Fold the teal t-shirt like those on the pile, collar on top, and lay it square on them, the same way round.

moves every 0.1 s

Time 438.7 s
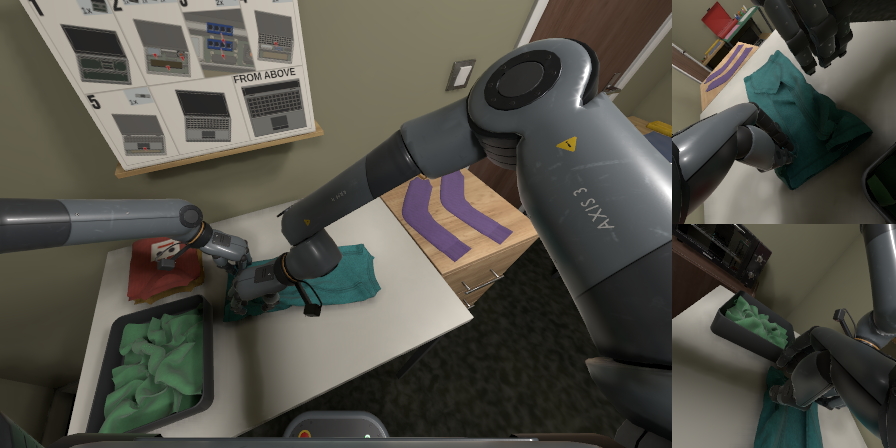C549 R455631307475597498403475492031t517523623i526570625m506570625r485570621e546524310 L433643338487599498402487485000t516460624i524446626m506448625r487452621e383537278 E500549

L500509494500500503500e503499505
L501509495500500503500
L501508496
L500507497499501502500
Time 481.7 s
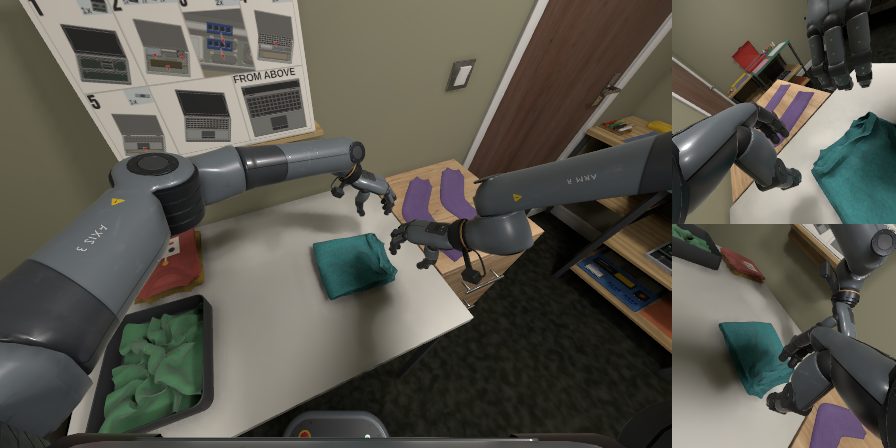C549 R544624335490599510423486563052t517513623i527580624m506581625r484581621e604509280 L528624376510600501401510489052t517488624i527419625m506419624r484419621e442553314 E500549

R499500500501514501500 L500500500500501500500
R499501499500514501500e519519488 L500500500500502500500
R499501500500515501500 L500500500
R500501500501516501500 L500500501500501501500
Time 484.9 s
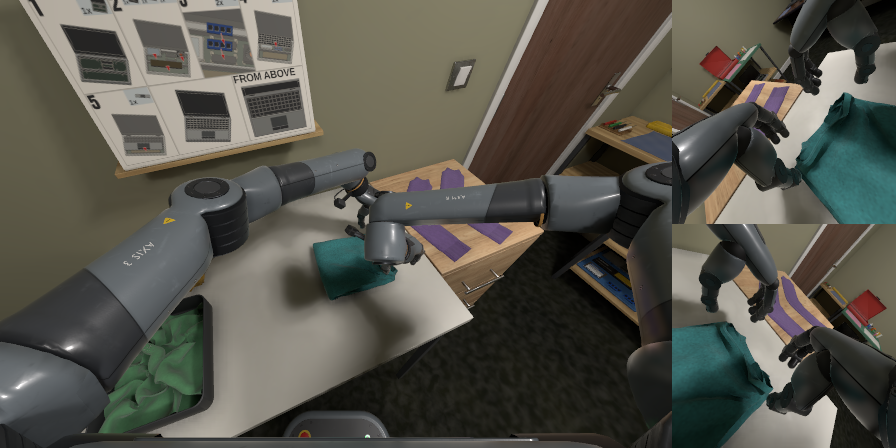C549 R539638340501600501575498566052t517513623i527580624m506581625r484581621e595548300 L529638374501600500400501509052t517488624i527419625m506419624r484419621e457561311 E500549

R499507501499507502500 L501505498
R499504501499505501500 L501503498
hold
hold
hold
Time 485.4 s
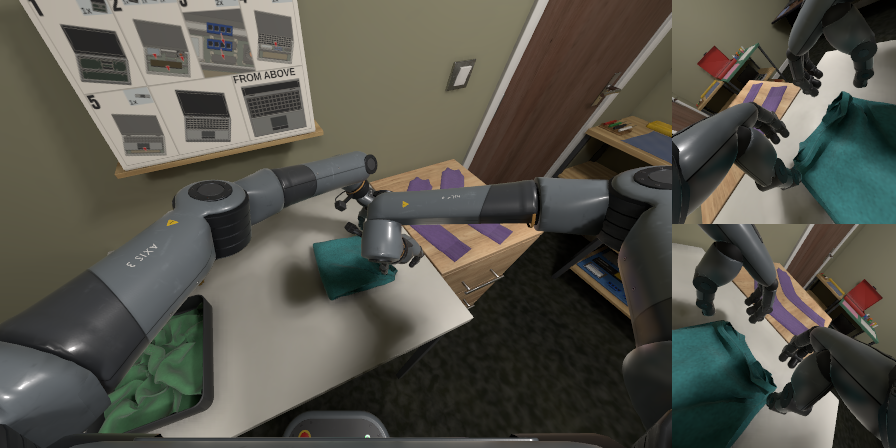C549 R539639340499600500579500562052t517513623i527580624m506581625r484581621e594549301 L530639373501600500400501509052t517488624i527419625m506419624r484419621e457562311 E500549

hold
L500499500
R500499500e501502499 Le496501502
Re503505499 Le493504503
Re504507498 Le492506503
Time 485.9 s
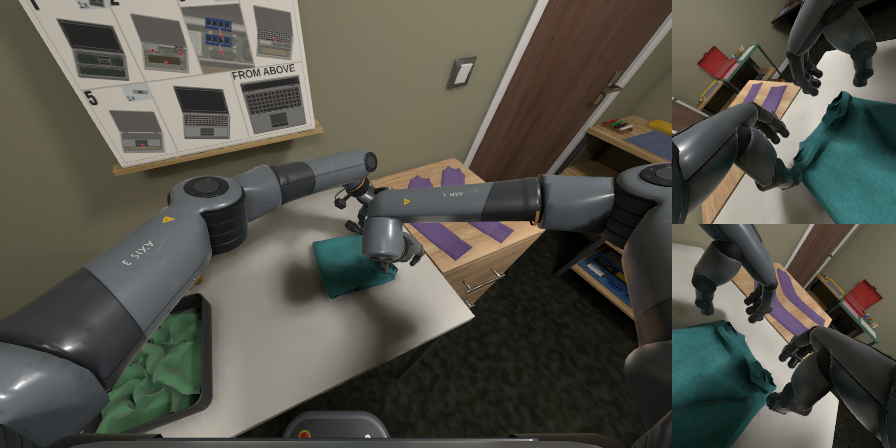C549 R539636340499600501579500562052t517513623i527580624m506581625r484581621e595548300 L529637373500600500400500509052t517488624i527419625m506419624r484419621e456560312 E500549

Re503507498 Le492506503
Re503508498 Le493507503
Re503508498 L500500500e494507503
R500500499e502507498 Le495506502
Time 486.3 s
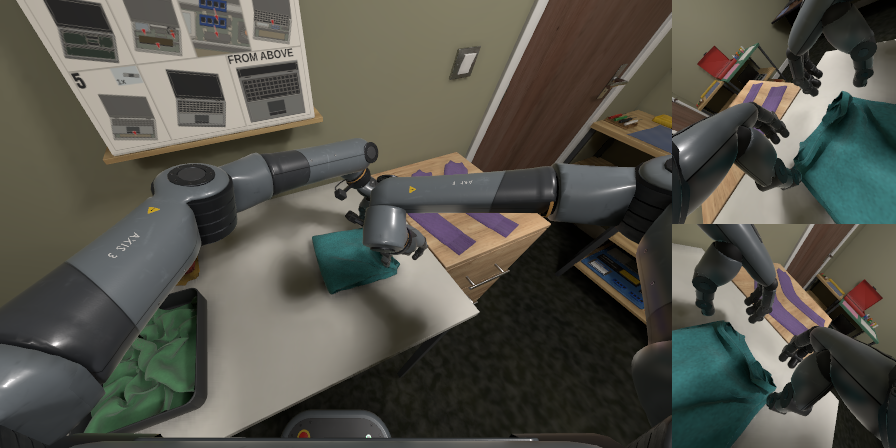C549 R539629340499600501578500562052t517513623i527580624m506581625r484581621e596544299 L529629373500600500400501509052t517488624i527419625m506419624r484419621e453555313 E500549

Re501504499
R500500500
hold
hold
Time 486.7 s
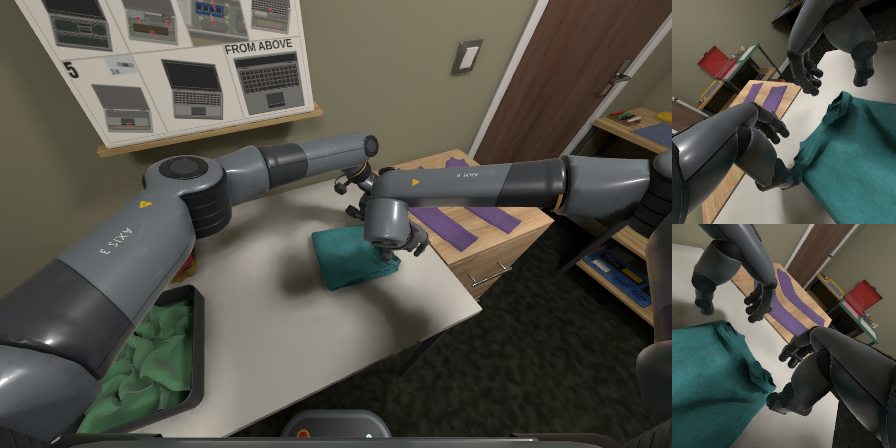C549 R539626340500600501579500562052t517513623i527580624m506581625r484581621e597542299 L529626373501600500400501509052t517488624i527419625m506419624r484419621e452554313 E500549

L500501499
hold
Rt500499500i500501500m500501499r500501500 Lt500502500i500498500m500498500r500498500
R500501501m500501499 L500501500t500504500i500496500m500496500r500496500
R499502503499499500500m500501500r500501500 L501503499500501501500
R499502504499499501500 L502504499500502502500
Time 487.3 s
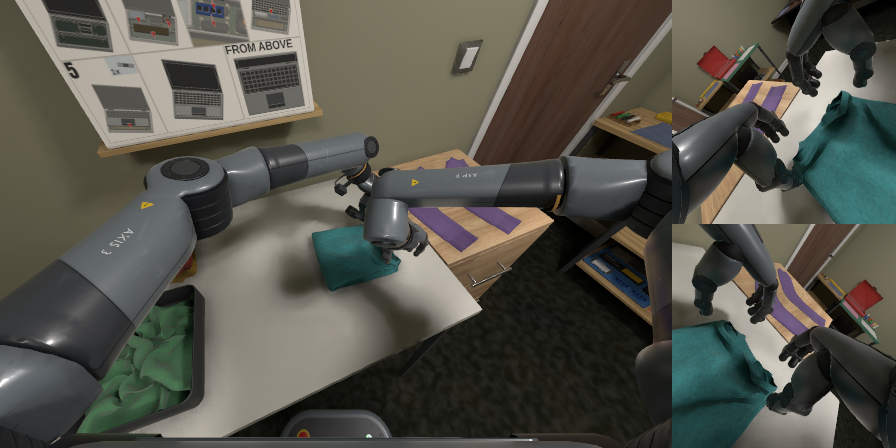C549 R539627340500600500578500562053t517512623i527581624m506582624r484582621e596542299 L530627373500600500400500510058t517490624i527416625m506416624r484416621e452554313 E500549

R499503504499499501500 L501504500r500499500
R499504504499498501500 L501504500501501502500
R499504504499498502500 L501506499501501502500
R499505505499498502500 L502506499500502502500
